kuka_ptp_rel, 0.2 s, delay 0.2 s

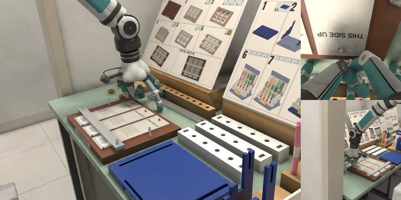R joints 4 32 106 1 38 -43, 598 -32 14, 7 0 -100, 78 63 5, 121, tips 0 30 96, -16 5 115, 51 70 147, -53 72 146, -81 -27 146. Torso joints 571. Base. Camera 205 -822 392, 45 81 -39, 85 -52 -9

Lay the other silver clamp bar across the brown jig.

PTP_REL {A1 0.14, A2 -0.50, A3 0.86, A4 0.02, A5 -0.36, A6 -0.16}
GRIP(115.6)
SET_ring({ring_x 1.4, ring_y -1.9, ring_z 0.6})
